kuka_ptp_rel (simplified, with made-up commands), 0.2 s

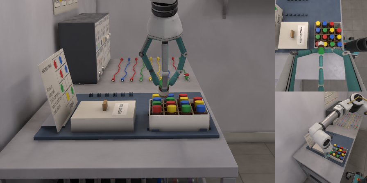R joints 119 -7 -112 77 -67 94 102, 458 108 152, 2 -38 -93, -89 41 -19, 24, tips 0 -20 199, 17 10 199, -14 8 199. Torso joints 288. Base. Camera 422 1151 403, 10 -96 -25, -100 -9 -2

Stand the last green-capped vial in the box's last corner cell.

PTP_REL {A1 0.01, A2 0.03, A3 0.01, A4 0.09, A5 0.00, A6 -0.01, A7 0.06}
GRIP(8.8)
